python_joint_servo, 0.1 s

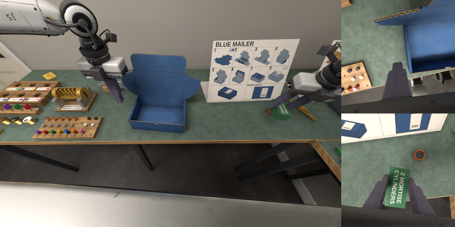R joints 117 75 -116 105 -93 77 -140, 480 -422 976, 26 -5 -97, -17 -99 1, 44. L joints 122 45 -122 103 -70 78 -132, 457 234 997, 0 0 -100, -3 -100 0, 0. Torso joints 371. Base. Head 4 53. Camera 144 5 1332, 60 4 -80, 7 -100 0
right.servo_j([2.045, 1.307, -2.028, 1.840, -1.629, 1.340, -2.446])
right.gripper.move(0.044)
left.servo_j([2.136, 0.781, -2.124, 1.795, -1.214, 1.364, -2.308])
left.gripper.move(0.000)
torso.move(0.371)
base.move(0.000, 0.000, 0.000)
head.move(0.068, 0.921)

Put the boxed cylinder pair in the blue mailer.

right.servo_j([2.019, 1.224, -2.001, 1.928, -1.634, 1.339, -2.294])
right.gripper.move(0.034)
left.servo_j([2.135, 0.782, -2.124, 1.797, -1.214, 1.363, -2.308])
head.move(0.068, 0.918)
